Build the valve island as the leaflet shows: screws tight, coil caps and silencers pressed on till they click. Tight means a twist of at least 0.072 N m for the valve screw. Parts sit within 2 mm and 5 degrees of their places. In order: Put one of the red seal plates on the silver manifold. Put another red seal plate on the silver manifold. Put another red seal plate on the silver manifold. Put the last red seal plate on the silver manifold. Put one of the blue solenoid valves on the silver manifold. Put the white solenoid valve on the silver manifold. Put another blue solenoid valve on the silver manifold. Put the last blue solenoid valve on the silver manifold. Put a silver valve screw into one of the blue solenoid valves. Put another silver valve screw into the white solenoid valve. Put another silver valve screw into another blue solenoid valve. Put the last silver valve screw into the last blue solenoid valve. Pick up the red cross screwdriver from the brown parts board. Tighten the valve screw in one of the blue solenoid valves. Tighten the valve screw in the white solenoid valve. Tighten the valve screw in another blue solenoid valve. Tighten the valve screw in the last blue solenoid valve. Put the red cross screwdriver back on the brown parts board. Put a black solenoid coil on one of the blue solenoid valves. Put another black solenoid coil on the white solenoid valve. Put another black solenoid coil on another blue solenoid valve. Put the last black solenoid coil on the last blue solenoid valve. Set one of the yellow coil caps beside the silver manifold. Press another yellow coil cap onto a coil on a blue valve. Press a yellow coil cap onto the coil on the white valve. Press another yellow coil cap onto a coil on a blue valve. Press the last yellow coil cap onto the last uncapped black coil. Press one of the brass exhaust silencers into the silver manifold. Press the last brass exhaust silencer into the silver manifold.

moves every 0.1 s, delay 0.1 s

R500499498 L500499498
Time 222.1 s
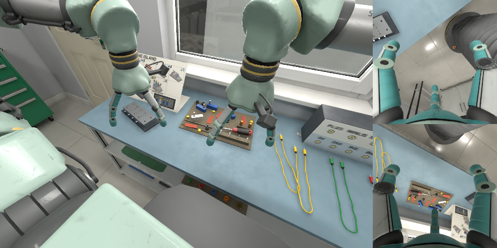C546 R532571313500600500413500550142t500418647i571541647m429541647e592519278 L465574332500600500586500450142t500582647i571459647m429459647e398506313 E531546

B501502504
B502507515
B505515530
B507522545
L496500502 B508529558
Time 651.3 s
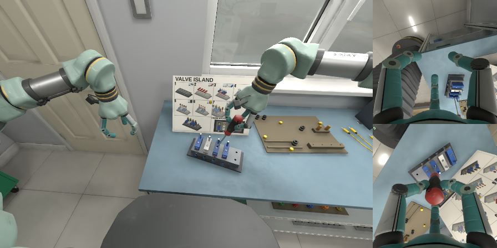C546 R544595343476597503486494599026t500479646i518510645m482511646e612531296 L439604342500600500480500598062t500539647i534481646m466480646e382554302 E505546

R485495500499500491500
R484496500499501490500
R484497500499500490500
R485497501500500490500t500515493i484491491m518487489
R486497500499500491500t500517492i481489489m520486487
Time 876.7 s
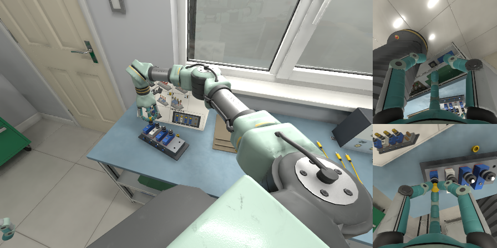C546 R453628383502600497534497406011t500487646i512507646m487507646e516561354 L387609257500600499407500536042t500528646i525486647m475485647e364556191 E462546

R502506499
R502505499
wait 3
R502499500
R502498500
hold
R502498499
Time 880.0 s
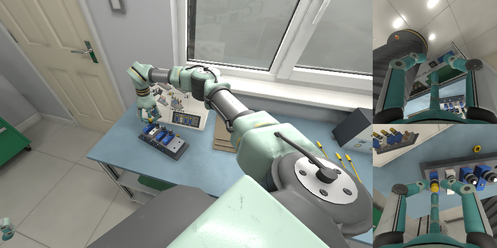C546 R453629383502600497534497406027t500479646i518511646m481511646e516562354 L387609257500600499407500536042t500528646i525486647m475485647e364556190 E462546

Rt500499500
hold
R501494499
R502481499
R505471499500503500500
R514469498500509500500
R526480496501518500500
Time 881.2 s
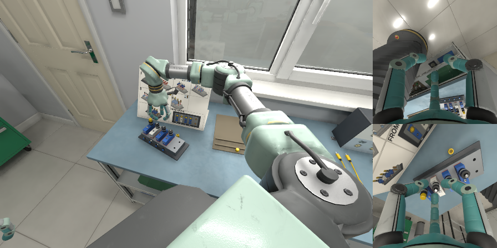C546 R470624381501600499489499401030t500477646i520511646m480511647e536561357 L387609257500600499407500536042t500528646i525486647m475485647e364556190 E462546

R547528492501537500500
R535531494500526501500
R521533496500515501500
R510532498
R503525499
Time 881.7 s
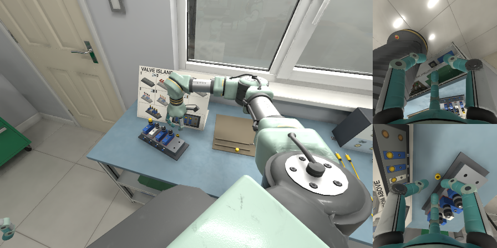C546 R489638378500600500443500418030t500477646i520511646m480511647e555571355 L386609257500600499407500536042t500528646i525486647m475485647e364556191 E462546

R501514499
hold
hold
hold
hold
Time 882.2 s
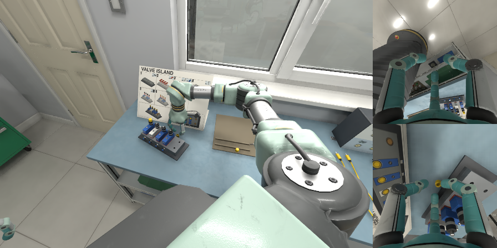C546 R490645378500600500442500418030t500477646i520511646m480511647e555575354 L387609257500600499407500536042t500528646i525486647m475485647e364556191 E462546

hold
hold
hold
R499498499
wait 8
R500509498
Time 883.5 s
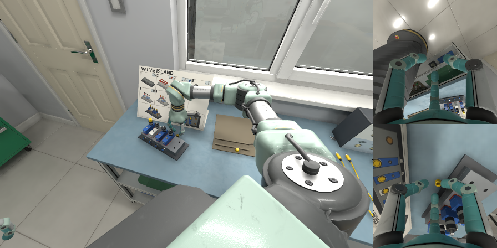C546 R489645378500600500442500418030t500477646i520511646m480511647e555574354 L387609257500600499407500536042t500528646i525486647m475485647e364556191 E462546

R499518498
R499522497
R499517499
R500510499
hold
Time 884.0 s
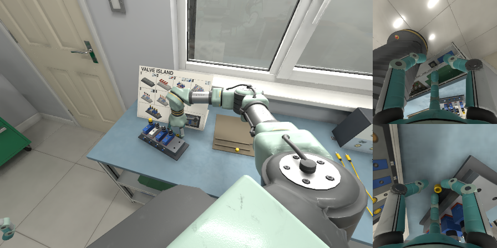C546 R489652377500600500442500418030t500477646i520511646m480511647e554578353 L387609257500600499407500536042t500528646i525486647m475485647e364556191 E462546

hold
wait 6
Rt500503500i498499500m503499500
Rt500510500i496498500m505498500
Rt500505500
Rt500505500i496498500m505497500
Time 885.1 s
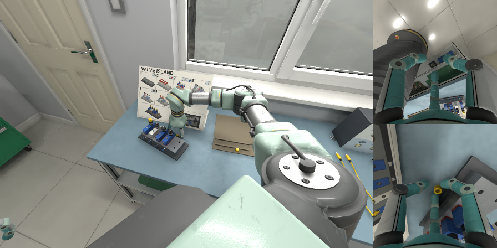C546 R489653377500600500442500418025t500480647i518511646m482511647e554579353 L387609257500600499407500536042t500528646i525486647m475485647e364556191 E462546

Rt500503500i496498500m505497500
Ri496498500
Rt500501499i497498499m503498498
Rt500503498i493496496m507496496
Rt500505497i491495494m510495494
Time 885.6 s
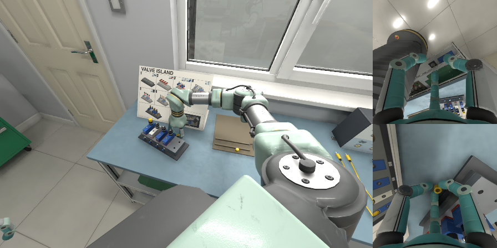C546 R489653377500600500442500418015t500486646i515508647m486507647e554579353 L387609257500600499407500536042t500528646i525486647m475485647e364556191 E462546

Ri491496495
hold
hold
R501485499
R502471499
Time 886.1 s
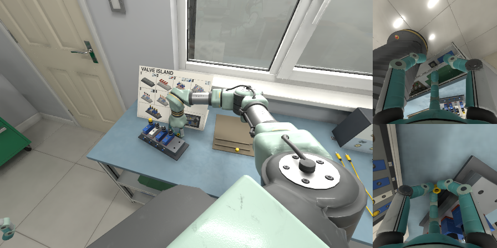C546 R489653377500600500442500418010t500489644i514505645m486504646e554579353 L387609257500600499407500536042t500528646i525486647m475485647e364556191 E462546

R506460498501498501500
R512462497501495503500
R518471495502489506500m509499496
R523483495503484509500
R526492494505480511500
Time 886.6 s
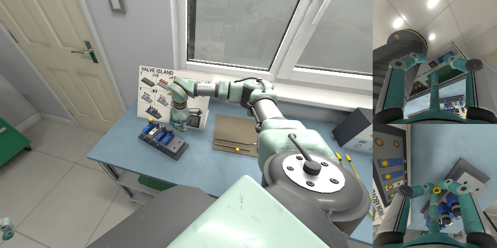C546 R492639377496600501447499415010t500489644i514505645m486504646e561572353 L387609257500600499407500536042t500528646i525486647m475485647e364556191 E462546

R528497494506479512500
R530498494507479512500i491499496
R530499493507480512500
R530499493508480512500
R530500493508480511500
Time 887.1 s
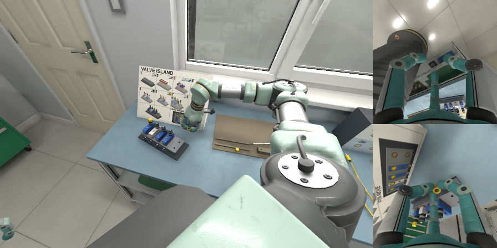C546 R504637375477597506477501403010t500490644i514506645m486505646e582569345 L386609257500600499407500536042t500528646i525486647m475485647e364556191 E462546

R531499493510480511500m510499496
R531499493510480511500
R530499493511481511500
R529500494512481511500i491498496
R529500495513482511500
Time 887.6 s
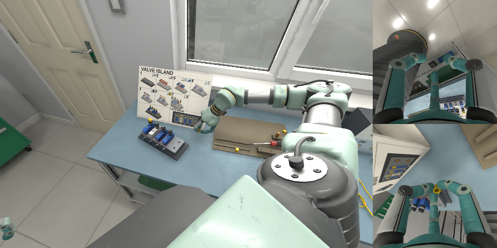C546 R517638372458590510507514401010t500490644i514506645m487505646e601563334 L386609257500600499407500536042t500528646i525486647m475485647e364556191 E462546

R529501497513482510500
R527501500514483510500
R525501502514484509500
R523501504514486509500
R522501504514487508500
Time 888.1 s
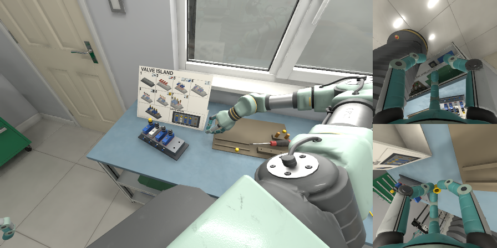C546 R529638372441580513529537412010t500490644i514506645m487505646e610555325 L386609257500600499407500536042t500528646i525486647m475485647e363556191 E462546

R520502505514488508500
R520502507514488507500
R519502508514488507500
R519502510515488508500
R519503511517487509500
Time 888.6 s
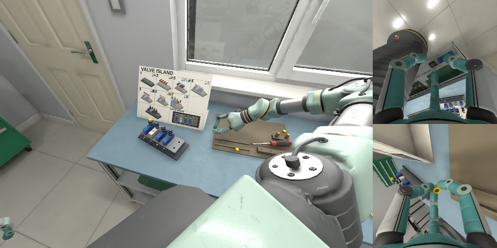C546 R538639375429569517539558428010t500490644i514506645m487505646e612553322 L386609257500600499407500536042t500528646i525486647m475485647e363556191 E462546

R520504515519487509500
R521504517520488509500
R521505519521489509500
R521505519522489508500
R520505519522490508500
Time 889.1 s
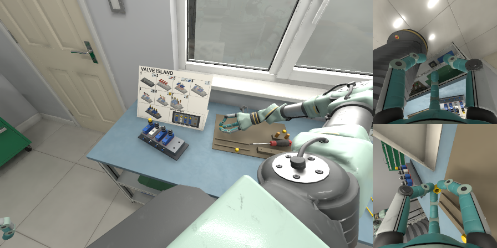C546 R547641382417553519541580455010t500490644i514506645m487505646e610558325 L386609257500600499407500536042t500528646i525486647m475485647e363556191 E462546

R520505518522491508500
R517506516519492507500
R513507511516494505500
R508510506510497503500e481523512
R504513502505499502500i490499496m511500496e483521509
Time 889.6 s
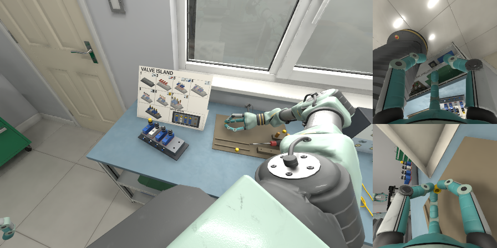C546 R555644391409536521535593488010t500490644i514506645m487505646e601570332 L386609257500600499407500536042t500528646i525486647m475485647e363556191 E462546

R501511501
R500506499
Ri492498497m509497496
hold
hold
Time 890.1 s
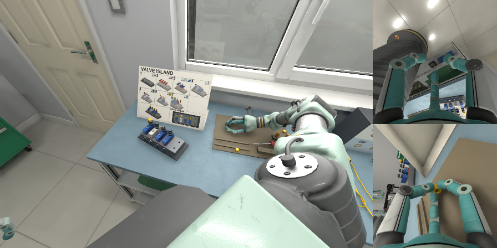C546 R557649392408534521533594492010t500490644i514506645m487506646e597576334 L386609257500600499407500536042t500528646i525486647m475485647e363556191 E462546

Ri491497496m509498496
R499500499m509499496
R499502499
R500503499i491498496
R500502499
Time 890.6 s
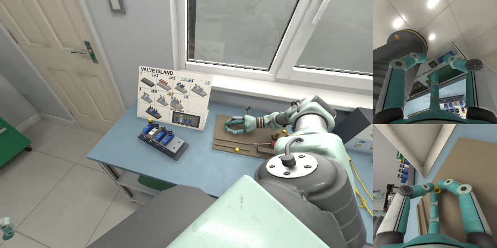C546 R556649392408534521533594492010t500490644i515505645m487504646e596577334 L386609257500600499407500536042t500528646i525486647m475485647e363556191 E462546

R501501499
R502501498
R502501498
R500498499i491500497
R499498499t500502499
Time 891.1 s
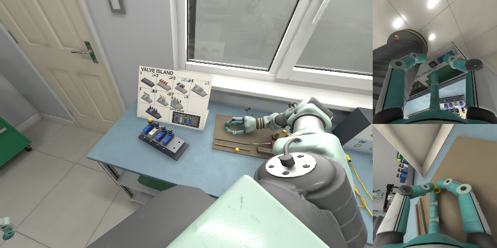C546 R557651392408534521533594492010t500490644i515504645m487504645e595578335 L386609257500600499407500536042t500528646i525486647m475485647e363556191 E462546

Rm509500497
hold
hold
Rm509499496
Ri493500497m507499497
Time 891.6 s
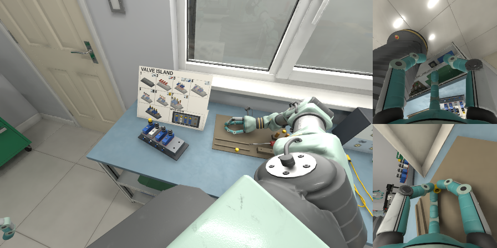C546 R557650392408534521533594492010t500490644i515505645m487505646e596578335 L386609257500600499407500536042t500528646i525486647m475485647e363556191 E462546

Rt500501500i497500499m503500499
R499497499t500499500i501500500m499500500
R499496499t500498500i502501500m498501500
R500495499t500496500i503502500m497502500
R507495497t500495500i503502500m497502500
R513496495t500492501i504504500m495504500
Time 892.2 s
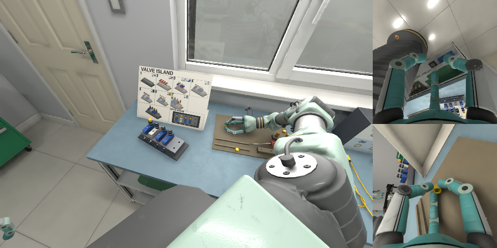C546 R557650392408534521533594492016t500487644i517506645m484506646e596577334 L386609257500600499407500536042t500528646i525486647m475485647e363556191 E462546

R517496494t500492502i502504501m496504501
R516495495500500499500t500494502i501504501m498504501
R512493496499500495500t500496502
R507492497498500489500
R502491498496500484500
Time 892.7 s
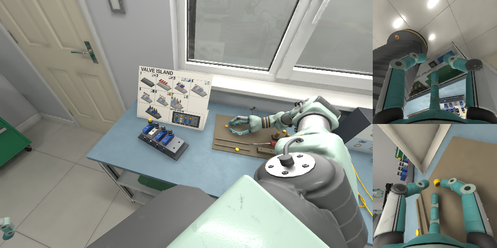C546 R563648390410537521536593491028t500478646i520511646m480511647e598576333 L386609257500600499407500536042t500528646i525486647m475485647e363556191 E462546

R499489498495500481500i501501500
R498488499495500480500
R498488499495500480500
R497489500496499480500
R495490501496500479500
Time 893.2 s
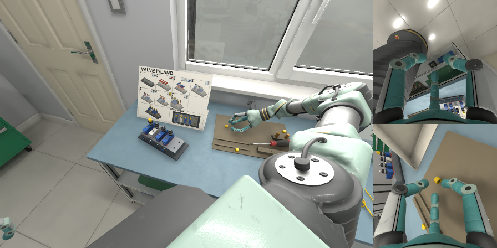C546 R563645390425564517562577485030t500477647i520512646m480511647e607561328 L386609257500600499407500536042t500528646i525486647m475485647e363556191 E462546

R493492502495500479500
R492493502495500479500
R491495502495500480500
R490497501495500479500
R490498501495500479500
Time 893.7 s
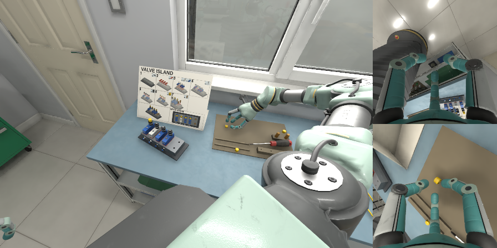C546 R560643391449585511583553481030t500477647i520512646m480511647e609557325 L386609257500600499407500536042t500528646i525486647m475485647e363556191 E462546

R490498502495500479500
R490498502496500479500
R489499502496500479500
R489499502495500479500
R489499502495500480500
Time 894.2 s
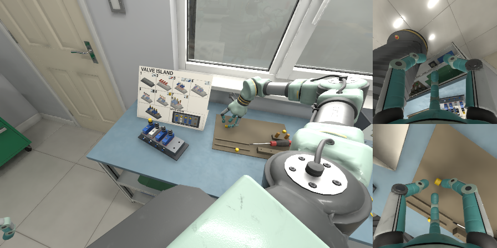C546 R556644392479598505595522478030t500477647i520512646m480511647e603558332 L386609257500600499407500536042t500528646i525486647m475485647e363556191 E462546

R491498501496500483500
R494498500498500487500
R497498500499500492500
hold
hold
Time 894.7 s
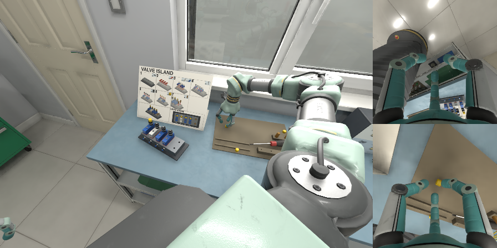C546 R554643392500600500598500478030t500477647i520512646m480511647e595560339 L386609257500600499407500536042t500528646i525486647m475485647e364556191 E462546

hold
hold
R502508499500498501500
R503516499500497501500
R504520498e495504503
R501516499e493503505
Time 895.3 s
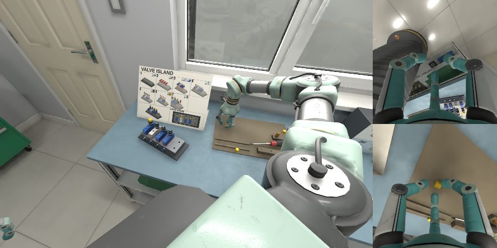C546 R555647392500600499598500480030t500477647i520512646m480511647e594561340 L386609257500600499407500536042t500528646i525486647m475485647e364556191 E462546

R500509499
hold
hold
Rm499501500
hold
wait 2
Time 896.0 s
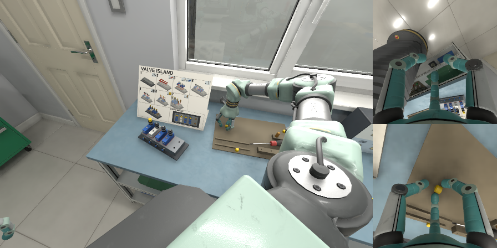C546 R555651392499600500598500480031t500477647i520512646m480512647e592561340 L386609257500600499407500536042t500528646i525486647m475485647e363555191 E462546

hold
Rt500505500i496498500m505497500
hold
Rt500506500i496498500m505497500
Rt500505500i496498500m505497500
Rt500505500i496498500m505497500
Rt500505500i496497500m505497500
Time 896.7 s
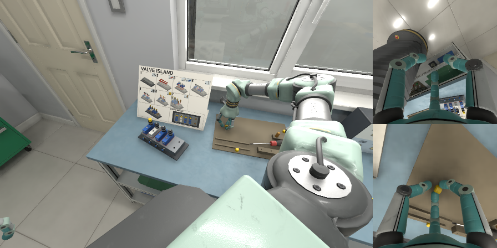C546 R555651392499600500598500480018t500485647i516509647m485508647e592561340 L386609257500600499407500536042t500528646i525486647m475485647e363555191 E462546

Rt500505500i500500499m501500499
Rt500505500
Rt500506500
Rt500506500i500501500
Rt500502498i496498499m505497498
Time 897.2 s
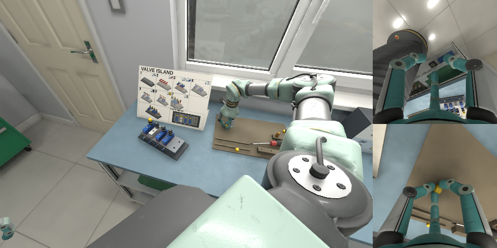C546 R555651392499600500598500480012t500493647i517509646m486508647e592561340 L386609257500600499407500536042t500528646i525486647m475485647e363555191 E462546

Rt500503497i492495497m509494496
Rt500504496i491495496m510494495
Rm509497496
Ri492497497
Rt500503498
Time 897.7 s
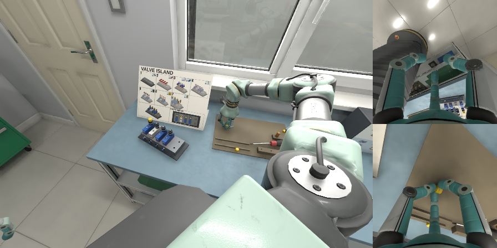C546 R555651392499600500598500480008t500494645i515508646m487506646e592561340 L386609257500600499407500536042t500528646i525486647m475485647e363555191 E462546

hold
Ri492497496m508497496
R500492499
R500482499
R501478499501500503500t500503499
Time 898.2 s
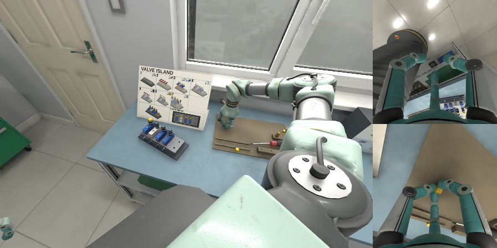C546 R555650392499600500598500480009t500494645i515507646m487506646e593561340 L386609257500600499407500536042t500528646i525486647m475485647e363555191 E462546

R502484498503500508500
R503492497504500514500
R502497498504500519500
R503498498504501521500
R503498499505501522500
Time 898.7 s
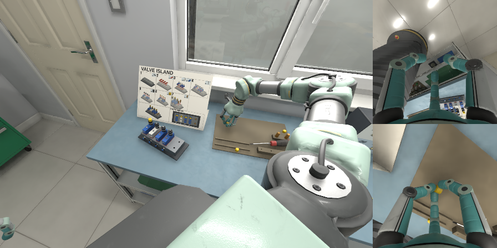C546 R555645392481598504596519481009t500494645i515507646m487506646e599559335 L386609257500600499407500536042t500528646i525486647m475485647e363555191 E462546

R503498498506501522500
R502499498506500522500m508497496
R502499498505500522500
R503499498505501522500
R503499498505501522500
